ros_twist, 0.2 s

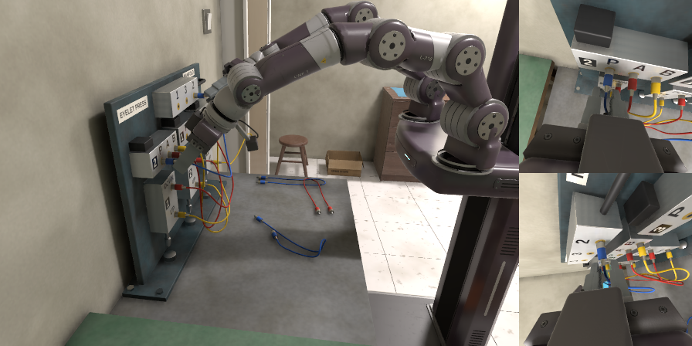R 689 102 381, 64 66 -40, -2 -50 -86, 18. L 691 347 291, 63 1 -77, 1 -100 -1, 19. Base. Camera 429 1015 592, 13 -90 -42, -99 -14 0

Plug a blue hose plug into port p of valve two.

right_twist: {linear: {x: -0.002, y: -0.001, z: 0.001}, angular: {x: 0.00, y: -0.04, z: 0.00}}
right_gripper: {position: 0.000}
left_twist: {linear: {x: -0.004, y: 0.000, z: 0.001}, angular: {x: 0.00, y: 0.00, z: 0.00}}
left_gripper: {position: 0.019}
cmd_vel: {linear: {x: 0.000, y: 0.000}, angular: {z: 0.00}}
